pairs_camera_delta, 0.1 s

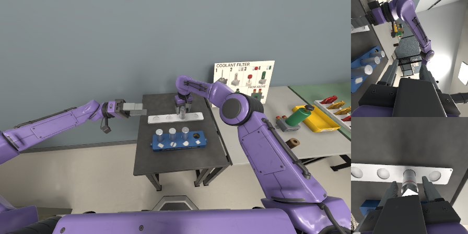R 47 -40 764, 0 64 77, 94 -26 21, 66. L -144 -31 503, 100 -2 1, 1 -27 -96, 60. Camera 637, 0 -64 -77

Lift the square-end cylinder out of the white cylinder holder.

R: position x=+0 y=+0 z=+0 rotation rx=+0.1 ry=+0.0 rz=+0.0 grip=-40 | L: position x=+0 y=+0 z=+0
